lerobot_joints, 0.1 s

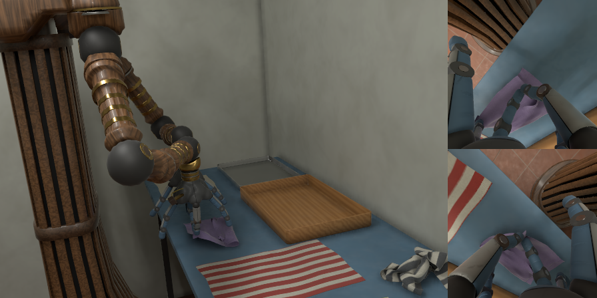R joints 89 59 -142 135 32 -84 -25, 308 -248 67, 0 0 -100, 0 100 0, 0, tips 0 -9 180, 115 0 177, 1 10 181, -115 0 177. L joints 34 33 -113 117 31 -101 0, 317 -75 67, 0 0 -100, 0 100 0, 0, tips 0 8 179, 137 0 165, 0 -8 179, -135 0 166. Torso joints 512. Base. Camera 98 -1669 725, 22 94 -26, 97 -25 -8
{"right_j1.pos": 88.6, "right_j2.pos": 58.9, "right_j3.pos": -141.6, "right_j4.pos": 134.9, "right_j5.pos": 32.2, "right_j6.pos": -83.7, "right_j7.pos": -25.0, "right_grip.pos": 0, "right_thumb_x.pos": 0.0, "right_thumb_y.pos": -8.8, "right_thumb_z.pos": 180.5, "right_index_x.pos": 115.2, "right_index_y.pos": -0.1, "right_index_z.pos": 177.1, "right_middle_x.pos": 0.5, "right_middle_y.pos": 9.5, "right_middle_z.pos": 180.7, "right_ring_x.pos": -115.4, "right_ring_y.pos": 0.0, "right_ring_z.pos": 177.0, "left_j1.pos": 33.9, "left_j2.pos": 33.2, "left_j3.pos": -113.4, "left_j4.pos": 117.3, "left_j5.pos": 30.8, "left_j6.pos": -101.0, "left_j7.pos": -0.1, "left_grip.pos": 0, "left_thumb_x.pos": 0.0, "left_thumb_y.pos": 8.1, "left_thumb_z.pos": 179.1, "left_index_x.pos": 136.8, "left_index_y.pos": 0.0, "left_index_z.pos": 165.4, "left_middle_x.pos": -0.4, "left_middle_y.pos": -8.0, "left_middle_z.pos": 179.2, "left_ring_x.pos": -135.4, "left_ring_y.pos": 0.0, "left_ring_z.pos": 165.6, "t1.pos": 512.2, "forward.pos": 0.0, "left.pos": 0.0, "turn_left.pos": 0.0}

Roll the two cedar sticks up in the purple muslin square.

{"right_j1.pos": 88.7, "right_j2.pos": 58.8, "right_j3.pos": -142.1, "right_j4.pos": 134.5, "right_j5.pos": 31.8, "right_j6.pos": -83.3, "right_j7.pos": -25.0, "right_grip.pos": 0, "right_thumb_x.pos": 0.0, "right_thumb_y.pos": 3.3, "right_thumb_z.pos": 173.8, "right_index_x.pos": 115.9, "right_index_y.pos": -0.1, "right_index_z.pos": 176.7, "right_middle_x.pos": 0.3, "right_middle_y.pos": -7.1, "right_middle_z.pos": 170.8, "right_ring_x.pos": -115.1, "right_ring_y.pos": 0.0, "right_ring_z.pos": 176.6, "left_j1.pos": 34.2, "left_j2.pos": 33.2, "left_j3.pos": -113.9, "left_j4.pos": 117.3, "left_j5.pos": 30.7, "left_j6.pos": -100.6, "left_j7.pos": -0.1, "left_grip.pos": 13, "left_thumb_x.pos": 0.0, "left_thumb_y.pos": 25.1, "left_thumb_z.pos": 179.1, "left_index_x.pos": 144.8, "left_index_y.pos": 0.0, "left_index_z.pos": 158.4, "left_middle_x.pos": -0.4, "left_middle_y.pos": -27.0, "left_middle_z.pos": 179.2, "left_ring_x.pos": -144.4, "left_ring_y.pos": 0.0, "left_ring_z.pos": 159.6, "t1.pos": 512.2, "forward.pos": 0.0, "left.pos": 0.0, "turn_left.pos": 0.0}
